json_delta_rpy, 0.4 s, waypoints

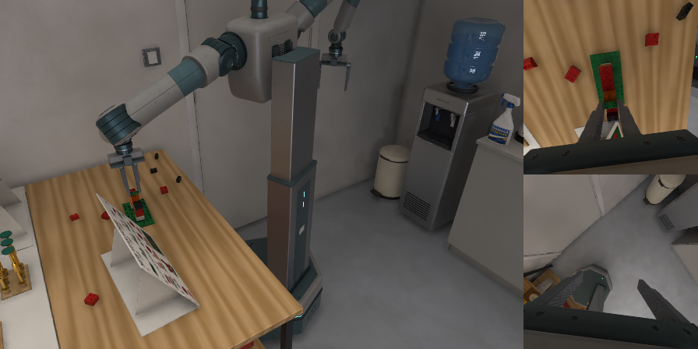R -43 -537 326, 0 0 -100, -95 -31 0, 128. L 330 499 133, -15 9 -98, -48 -88 0, 31. Base. Camera -821 1315 1030, 46 -71 -53, -84 -55 0

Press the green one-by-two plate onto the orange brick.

{"right": {"position": {"x": -0.2, "y": -0.1, "z": 0.0}, "rotation": {"roll": 0.1, "pitch": 0.5, "yaw": 0.2}}, "left": {"position": {"x": -1.4, "y": 0.5, "z": -1.4}, "rotation": {"roll": 0.1, "pitch": -0.2, "yaw": -0.2}, "grip": 0.16}, "base": {"forward": -0.4, "left": 0.1, "turn_left": 0.0}}
